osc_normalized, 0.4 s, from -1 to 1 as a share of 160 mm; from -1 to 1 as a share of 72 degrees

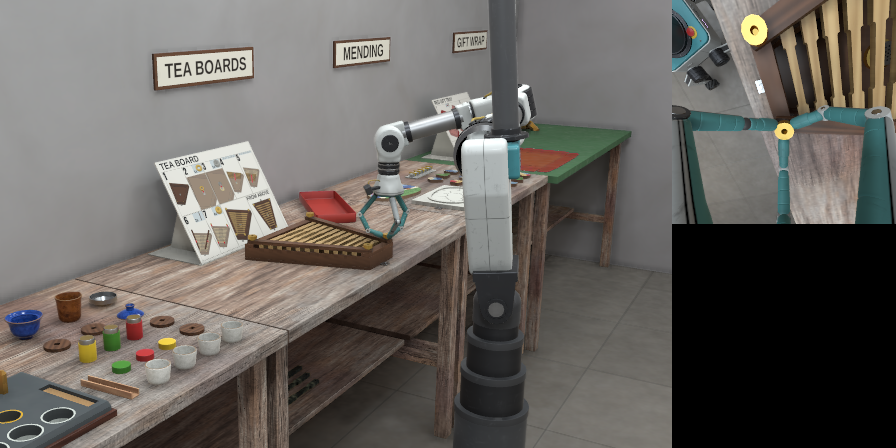R 318 -473 38, 0 0 -100, 46 -89 0, 19, tips 0 -15 165, 15 7 166, -14 8 166. Base. Camera -27 1683 687, 21 -94 -26, -97 -22 1

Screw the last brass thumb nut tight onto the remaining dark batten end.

[0.002, 0.001, 0.001, -0.004, 0.004, -0.651, 0.95, 0.000, -0.007, 0.001, 0.000, 0.000, 0.000, 0.000, 0.000, 0.000, 0.000, 0.000, 0.000]
